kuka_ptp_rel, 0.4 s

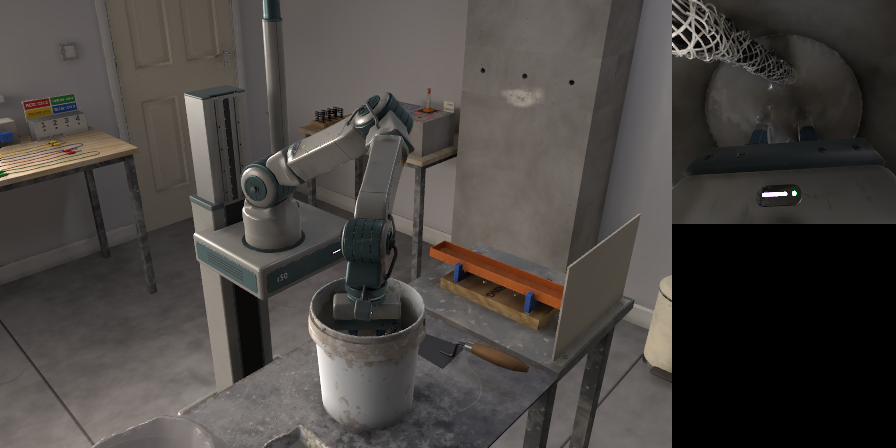R joints -16 57 -64 90 -124 -63 -14, 600 -225 926, 8 -7 -99, -72 -70 -1, 32. Torso joints 509. Base. Camera 1146 -819 1567, -65 63 -42, 70 71 -2

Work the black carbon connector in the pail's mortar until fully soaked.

PTP_REL {A1 1.84, A2 -0.34, A3 1.85, A4 -1.71, A5 -3.42, A6 -10.31, A7 1.81}
